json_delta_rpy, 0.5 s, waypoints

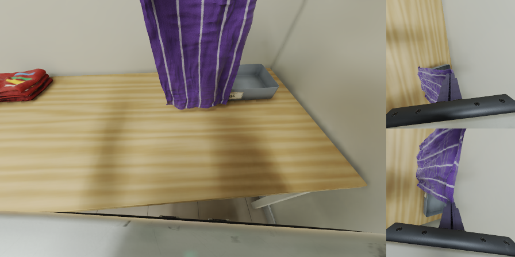R 575 -120 425, 65 8 -76, 75 10 65, 2. L 543 126 426, 65 8 -75, 75 9 66, 1. Base. Head 3 53. Camera 144 4 435, 60 3 -80, 5 -100 0

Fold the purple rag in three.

{"right": {"position": {"x": 15.4, "y": 1.5, "z": -14.0}, "rotation": {"roll": 0.0, "pitch": -0.8, "yaw": 0.0}, "grip": 0.00}, "left": {"position": {"x": 15.9, "y": 2.7, "z": -14.3}, "rotation": {"roll": -0.1, "pitch": -0.6, "yaw": 0.0}, "grip": 0.00}, "head": {"pan": 0.1, "tilt": -0.1}}
